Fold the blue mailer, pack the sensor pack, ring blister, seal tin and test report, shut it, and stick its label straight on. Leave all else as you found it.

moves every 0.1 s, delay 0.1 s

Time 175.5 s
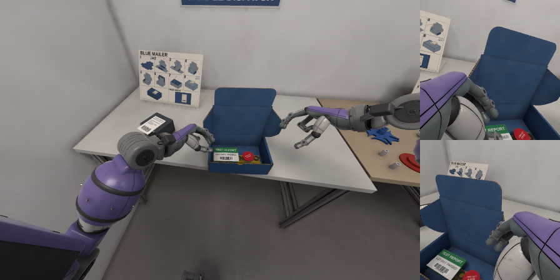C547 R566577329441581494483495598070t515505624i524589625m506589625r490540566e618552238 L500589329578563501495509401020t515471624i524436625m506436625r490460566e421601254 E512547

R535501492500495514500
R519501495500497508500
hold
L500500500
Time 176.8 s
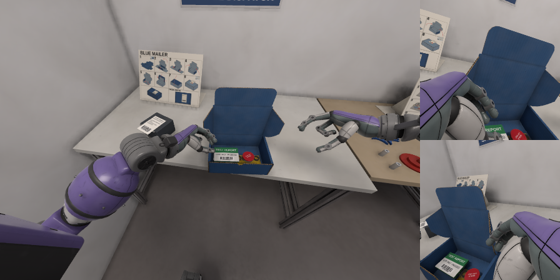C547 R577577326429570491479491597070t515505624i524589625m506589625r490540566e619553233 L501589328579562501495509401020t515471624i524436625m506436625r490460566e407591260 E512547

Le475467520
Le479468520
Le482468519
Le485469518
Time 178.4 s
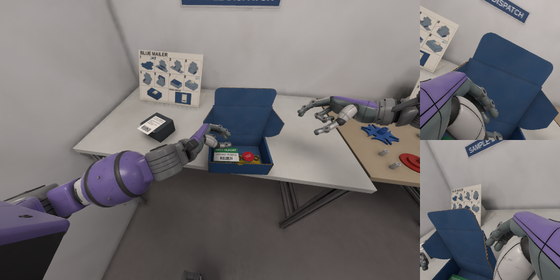C547 R577568336419558493487495599070t515505624i524589625m506589625r490540566e615555243 L515586332588545517513511401020t515471624i524436625m506436625r490460566e407584275 E512547

R497480526496506511500 L535494509503487486500
R492483526497506511500e492497520 L536494510503488486500
R486487524498506509500 L536494514503488487500
R480491524499506507500 L537494522504488487500
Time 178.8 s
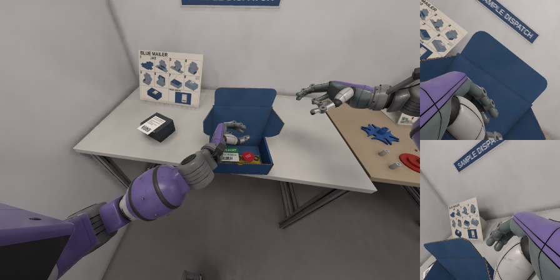C547 R575559347410544497496499600070t515505624i524589625m506589625r490540566e611554253 L530582337591526534532510406020t515471624i524436625m506436625r490460566e430599270 E512547

R476494522500506506500 L537494527506488488500e565509491
R477498516500505504500 L532496526505490491500
R479499509500503503500 L525496522504492493500
R479499503 L515498516502495495500
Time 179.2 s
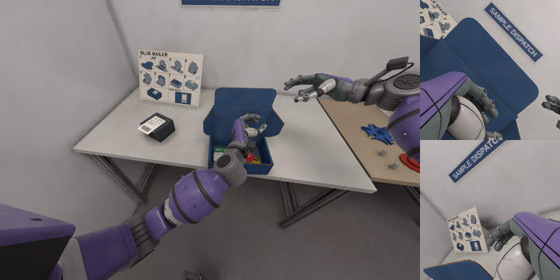C547 R566556356407536503503500600070t515505624i524589625m506589625r490540566e608555258 L545579347587508549548509413020t515471624i524436625m506436625r490460566e455604266 E512547

R477499500500501501500 L508499511
R475499497 L503499510
R474500496 L502500510
R483500497 L501500506
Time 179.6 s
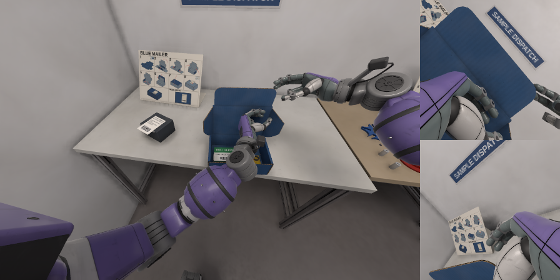C547 R556555357406534505505500600070t515505624i524589625m506589625r490540566e607557258 L549578353585504553552509415020t515471624i524436625m506436625r490460566e464602266 E512547

L500500502500499500500
Lm501500501
Lm501499501
R500500498
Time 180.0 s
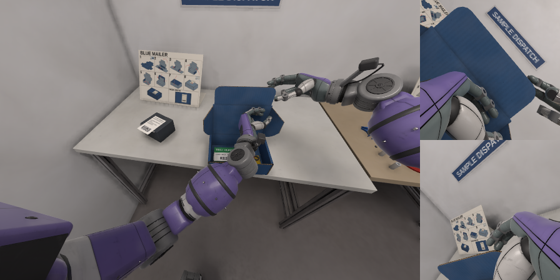C547 R552555356406534505505500600070t515505624i524589625m506589625r490540566e607557258 L550578354584504554553509416020t515471624i524436625m506436625r490460566e465602267 E512547

R501501492500497500500
R502502484500494500500 Lm499500500
R502503479500493500500 L500500501
R501504478500495500500e508500485
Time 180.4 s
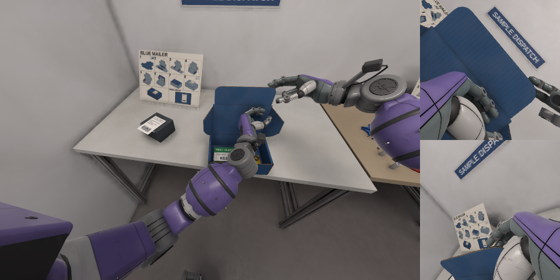C547 R552556353406534501501500600070t515505624i524589625m507591625r490540566e608558256 L550578354584504554553508416020t515471624i524436625m507437625r490460566e465602267 E512547

R499509478500497500500e509501482 L500502502m500497501
R499513480m499496500 L500503501m500495501
R499517482m499495500 L500508501
R500520484m499494500 L500513501m501494501e497501499
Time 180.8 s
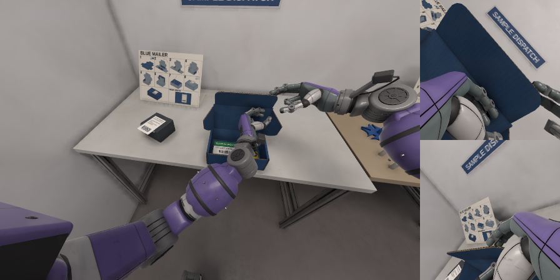C547 R552559344406534497497499600072t515505624i524589625m507593625r490540566e611558249 L550579354584504554553509416018t515471624i524436625m506439624r490460566e465602267 E512547

R499522488m498492500 L500516502m501494502
R500525491m497491500 L500517503i500498501m501494502
R500526495m497491500 L501516502m500494502
R500528497m497491500 L501516502i500498501
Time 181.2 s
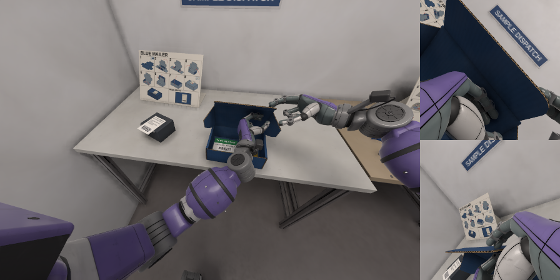C547 R552566339406534498497498600071t515505624i524589625m509592625r490540566e612562244 L550584354584503554553509416019t515471625i524437625m507437625r490460566e464603266 E512547

R500527501m496494500 L501519502e495501502
R501523504 L500520501e492499507
R501516504m496498500 L500514501i500501500m500501500e493499506
Rm496501500 Lm500503499
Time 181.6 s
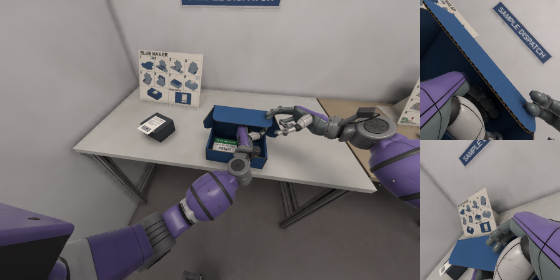C547 R552575339406534497496498600067t515504624i524589625m508584625r490540566e610566243 L550592354584504554553508416023t515471625i524435626m506432626r490460566e463603266 E512547

Rm495503500 Lm500503499
Rm495503500 Lm500502499
Rm495504500
Rm494504500 Lm500501500
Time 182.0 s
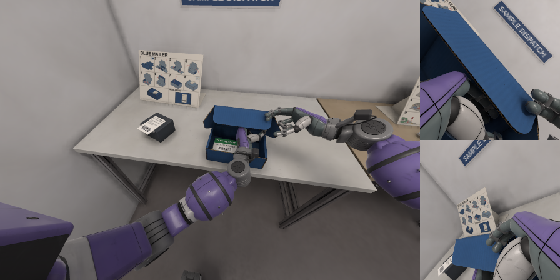C547 R552575339406534497496498600067t515504624i524589625m508585625r490540566e610566243 L550593355584504554553509416021t515471624i524436626m506435625r490460566e462603267 E512547

Rm494505500
Rm494505500 L501501502
Rm494505500
hold
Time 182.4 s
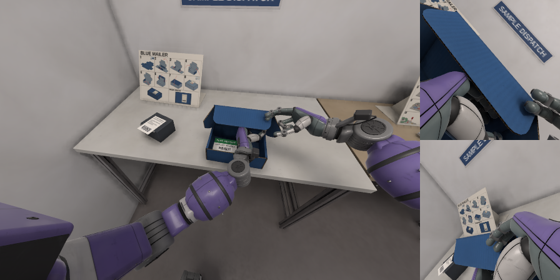C547 R552575339406534497496497600069t515504624i524589625m507587625r490540566e610566243 L550593355584504554553509416020t515471625i524436626m506436625r490460566e462603267 E512547

L500500501
hold
Rm494504501
R503499498497500499500 L498501496500502502500t500505500i500495500m500495500
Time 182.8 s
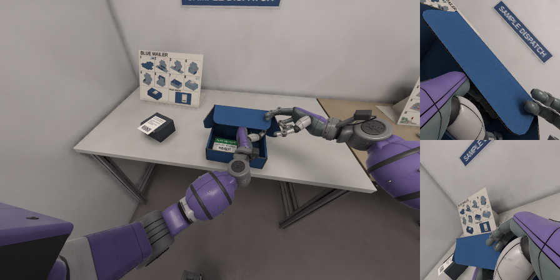C547 R552575339406534497496497600069t515504624i524589625m507589625r490540566e610566243 L550593355584504554553509416020t515471625i524436626m506436625r490460566e463603267 E512547

R506488492497501498500 L494502486499505506500t500508500i500492500m500492500
R509475486498501496500 L490502477499507510500
R511466481499500495500 L488501471498508511500
R512469483500500495500t500506500i500494500m503496499e515474485 L488501470498508511500e465499502
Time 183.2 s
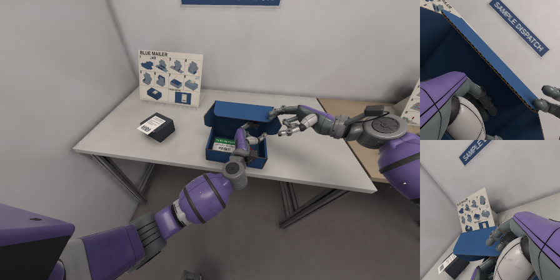C547 R553571335407537497497499600071t515504624i524589625m502592626r490540566e613562240 L547594349587511549548512413034t515478625i524429626m506429625r490460566e456604265 E512547

R514479491502501495500t500511500i500488500m505490499 L490502474498508510500
R520490500505503495500t500512500i500487500m504489500 L490503475498508510500
R526499509507504495500t500511500i500489500m502488500 L490502474498508511500
R532505515509504494500t500503500i500495500m501489500 L488502472498508512500
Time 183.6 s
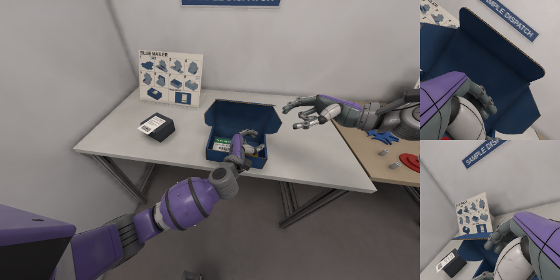C547 R560562331410544500498496600052t515514624i524578625m505583625r490540566e618554235 L543595338589525538536515408036t515479624i524428626m506428625r490460566e443603266 E512547

R533508518510505494500t500502500i500497500m500495500 L486501474498508511500e470490509
R529512520509505495500t500503500m500496500 L482500480497507511500
R523514522507505496500t500502500m500499500 L476498489497505510500
R517519529504505497500t500507499i499496500m500496499r500500498 L467496499497503510500
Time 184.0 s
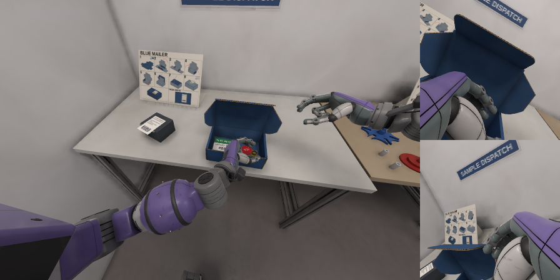C547 R573565338415550512504483598039t515519624i524572625m506574625r490540566e617557236 L537596327587540528523517404036t515479624i524428626m506428625r490460566e431600269 E512547

R512523537502506497500t500501500i500499500m500499500r500499500 L457494506496502510500e457473516
R509529543500506498500i500501500r500500501 L449492510495502511500e451464518
R509530545500506498500r500500501 L447491512494501512500e451459514
R507525536500506498500 L446491511494501513500e452455509
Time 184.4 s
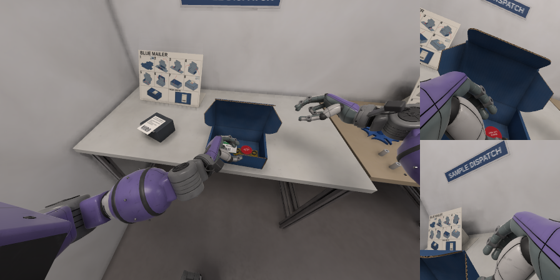C547 R579574353418553520510479597034t515522624i524571625m506572625r490540566e611562246 L520594327581554523517515403036t515479624i524428626m506428625r490460566e414589274 E512547

R503512519 L446491511495501513500e454450505
L449492513495501511500
L454491517496501509500
L463492524497500506500
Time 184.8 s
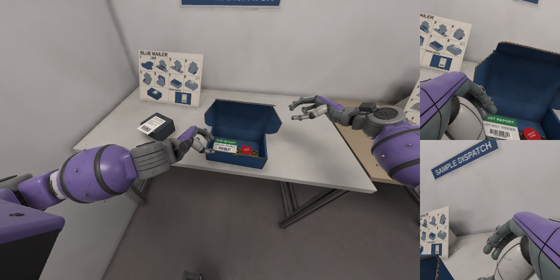C547 R581580363419554524515479597036t515521624i524572625m506572625r490540566e606564255 L497591332570569517514510402036t515479624i524428626m506428625r490460566e395570277 E512547

L473492532499499503500
L482492541500498500500
L489493548501497497500
L495493548502497495500
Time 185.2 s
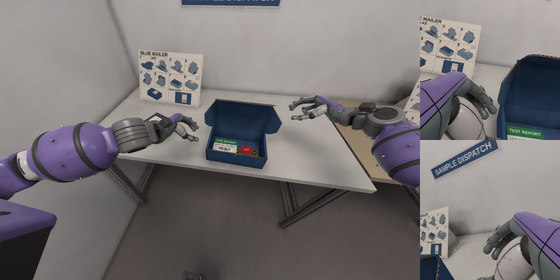C547 R581580362420554524515479597036t515521624i524572625m506572625r490540566e606564254 L485588345566573516515509401036t515479624i524428626m506428625r490460566e390560278 E512547

L498494541503497495500e511504514
L499496529
L499498514501499498500
hold
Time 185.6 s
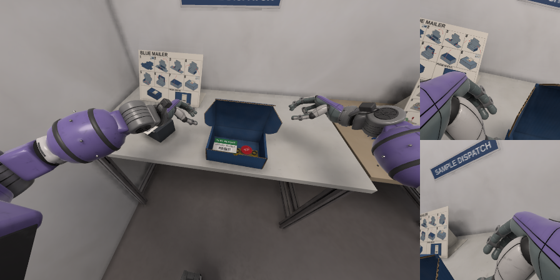C547 R581580362420554524515479597036t515521624i524572625m506572625r490540566e606564254 L484585362570568520518510402036t515479624i524428626m506428625r490460566e394561283 E512547

R500500500
hold
hold
hold
L500501499
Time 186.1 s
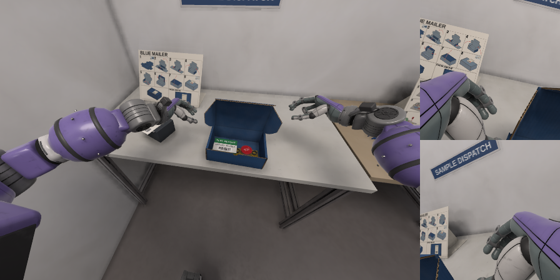C547 R581580362420554524515479597036t515521624i524572625m506572625r490540566e606564254 L483585363571568521519510402036t515479624i524428626m506428625r490460566e394561283 E512547

hold
hold
hold
R496504498500502500500 L505501508503505498500
R492507495501505500500 L509502516506511495500
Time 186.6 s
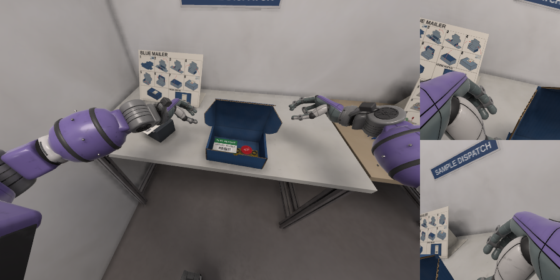C547 R581580362420554524515479597036t515521624i524572625m506572625r490540566e606564254 L483585363571568521519510402036t515479624i524428626m506428625r490460566e394561283 E512547

R489509493502507499500 L512502521507515493500
R489508493503507499500 L512501521507515493500
R490507494503506500500 L509500517506511494500
R493505496 L505500511505507496500
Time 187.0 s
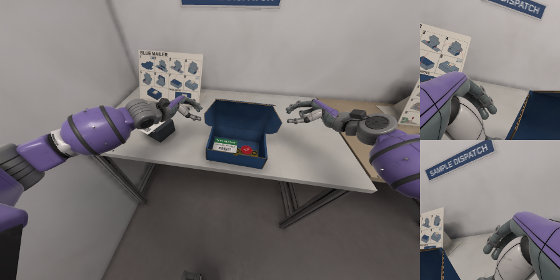C547 R577583360423554533523476594036t515521624i524572625m506572625r490540566e608566248 L488586370579560512502518402036t515479624i524428626m506428625r490460566e397560287 E512547

R495503497501502500500 L508500507503506497500e505483513
R496502498501502500500 L512501504502507497500e507471519
R495503498501503500500 L507500507503505497500e507460522
R490504499 L502500509503502498500
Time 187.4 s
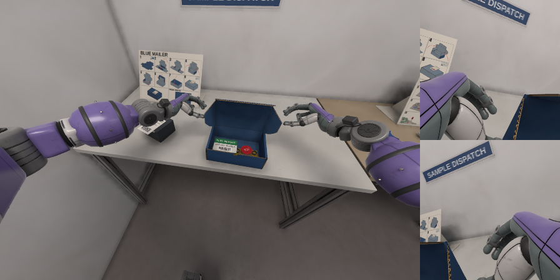C547 R575585359424553537527474593036t515521624i524572625m506572625r490540566e609567245 L493586373583555506492523403036t515479624i524428626m506428625r490460566e400552294 E512547

R483502501501502500500e503495502 L507500507502501499500
R479500503 L519502500500502500500e510516504
R479500504 L523501497500502500500e510536496
R478500505 L522502496e510543492
